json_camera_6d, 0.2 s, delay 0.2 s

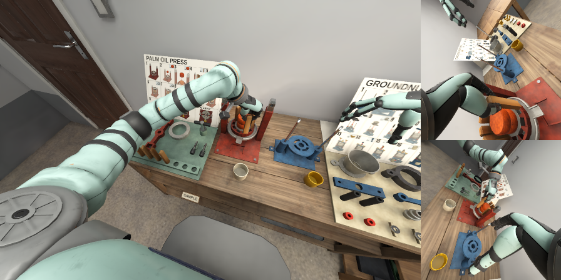R 374 -28 334, 5 58 81, -67 -58 46, 81, tips 13 -10 103, 18 89 104, 3 90 105. L 142 -79 516, 7 40 91, -100 4 6, 5, tips 13 -27 104, 13 -52 105, 5 -37 53. Base. Head 18 46. Camera 569, -5 -58 -82
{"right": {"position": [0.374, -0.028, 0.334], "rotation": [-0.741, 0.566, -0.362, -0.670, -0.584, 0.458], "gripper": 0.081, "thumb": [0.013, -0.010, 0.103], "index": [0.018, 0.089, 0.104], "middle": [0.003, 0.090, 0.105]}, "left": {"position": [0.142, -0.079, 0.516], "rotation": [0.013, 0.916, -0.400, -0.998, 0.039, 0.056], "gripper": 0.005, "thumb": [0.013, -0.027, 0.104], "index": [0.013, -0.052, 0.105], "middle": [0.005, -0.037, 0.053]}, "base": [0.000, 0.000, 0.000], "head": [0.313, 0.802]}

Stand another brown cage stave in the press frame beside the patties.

{"right": {"position": [0.374, -0.028, 0.334], "rotation": [-0.740, 0.566, -0.362, -0.670, -0.584, 0.458], "gripper": 0.081, "thumb": [0.013, -0.010, 0.103], "index": [0.018, 0.089, 0.104], "middle": [0.003, 0.090, 0.105]}, "left": {"position": [0.142, -0.089, 0.529], "rotation": [0.018, 0.918, -0.396, -0.997, 0.045, 0.058], "gripper": 0.000, "thumb": [0.014, -0.040, 0.100], "index": [0.015, -0.040, 0.101], "middle": [0.005, -0.037, 0.053]}, "base": [0.000, 0.000, 0.000], "head": [0.311, 0.802]}
